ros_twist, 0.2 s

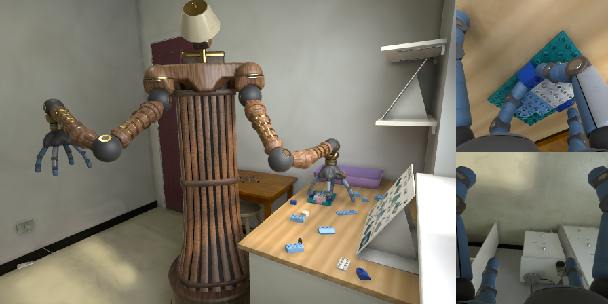R 230 -702 285, 0 0 -100, 98 17 0, 195, tips 0 -110 179, 109 0 179, 0 109 179, -109 0 179. L 201 656 28, 0 1 -100, 81 -59 0, 25, tips 0 22 177, 116 0 177, 0 -23 177, -116 0 177. Base. Camera 1487 -11 566, -98 8 -20, 9 100 -4

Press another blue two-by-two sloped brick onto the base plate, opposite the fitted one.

right_twist: {linear: {x: 0.000, y: 0.000, z: 0.000}, angular: {x: 0.00, y: 0.00, z: 0.00}}
right_gripper: {position: 0.195}
right_thumb: {thumb_x: 0.000, thumb_y: 0.000, thumb_z: 0.000}
right_index: {index_x: 0.000, index_y: 0.000, index_z: 0.000}
right_middle: {middle_x: 0.000, middle_y: 0.000, middle_z: 0.000}
right_ring: {ring_x: 0.000, ring_y: 0.000, ring_z: 0.000}
left_twist: {linear: {x: 0.000, y: 0.001, z: 0.018}, angular: {x: 0.00, y: 0.00, z: 0.00}}
left_gripper: {position: 0.012}
left_thumb: {thumb_x: 0.000, thumb_y: 0.079, thumb_z: 0.043}
left_index: {index_x: 0.000, index_y: 0.000, index_z: 0.000}
left_middle: {middle_x: 0.001, middle_y: -0.118, middle_z: 0.067}
left_ring: {ring_x: 0.000, ring_y: 0.000, ring_z: 0.000}
cmd_vel: {linear: {x: 0.000, y: 0.000}, angular: {z: 0.00}}
